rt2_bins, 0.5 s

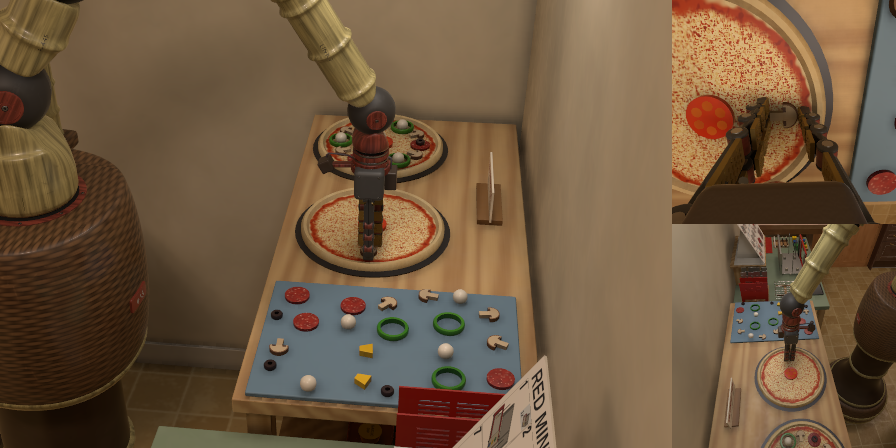R 562 243 35, 0 1 -100, 13 -99 -1, 34. Base. Camera 827 -1168 1042, -19 81 -56, 97 22 0

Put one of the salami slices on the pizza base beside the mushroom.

0 128 129 129 127 128 128 178 128 128 128
